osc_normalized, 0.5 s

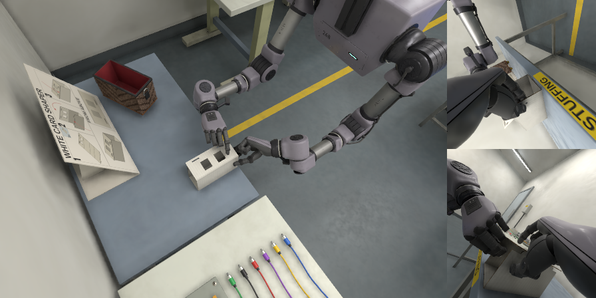R 560 8 84, 23 66 -71, 23 67 70, 29, tips 15 16 125, 23 77 126, 5 44 74, -11 40 66, -27 38 60. L 542 63 50, 95 1 -30, 3 99 13, 0, tips 11 -41 123, 21 -53 125, 5 -52 125, -12 -43 56, -28 -40 51. Base. Camera 853 380 935, -30 -38 -87, -82 57 4

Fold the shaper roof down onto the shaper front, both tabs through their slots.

[-0.005, -0.001, -0.027, 0.000, 0.000, 0.000, 0.40, 0.000, -0.001, -0.007, 0.000, 0.000, 0.000, 0.000, 0.000, 0.000, 0.000, 0.000, 0.000, 0.000, 0.000, 0.000, 0.000, 0.000, 0.000, 0.000, 0.000, 0.000, 1.00, 0.000, 0.000, 0.000, 0.000, -0.005, 0.006, 0.000, 0.005, -0.007, 0.000, 0.000, 0.000, 0.000, 0.000, 0.000, 0.000, 0.000, 0.000]
